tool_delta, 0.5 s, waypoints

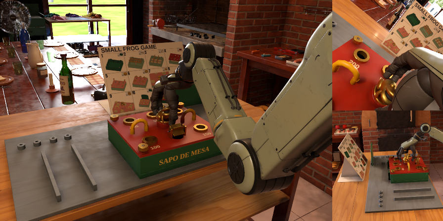R 9 395 879, -2 100 5, -50 -6 87, 67, tips 20 13 149, 31 100 150, 8 100 150, -14 50 77. Base. Camera 522, 1 39 92, 100 -3 0

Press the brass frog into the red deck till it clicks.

R500497489501500500499t500500500i500500500m500499500r500498503 B500500500
